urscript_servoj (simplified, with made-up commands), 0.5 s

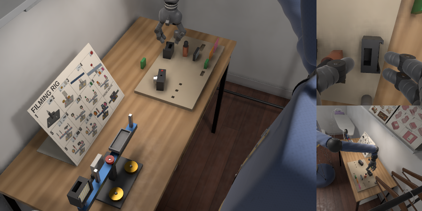R joints 105 47 -123 74 -71 15 93, 876 -540 117, 0 1 -100, 92 39 0, 47, tips 0 -36 176, 15 34 178, -15 34 178. Torso joints 713. Base. Camera 21 590 1156, 43 -52 -73, -77 -64 0
servoj([1.8242, 0.8262, -2.1425, 1.2890, -1.2444, 0.2671, 1.6242])
rq_move(176)
set_thumb([0.000, -0.036, 0.176])
set_index([0.015, 0.034, 0.178])
set_middle([-0.015, 0.034, 0.178])
set_torso([0.713])
set_base([0.000, 0.000, 0.0000])

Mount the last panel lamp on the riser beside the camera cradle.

servoj([1.8209, 0.8275, -2.1429, 1.2918, -1.2385, 0.2572, 1.6246])
set_base([0.000, 0.000, -0.0002])
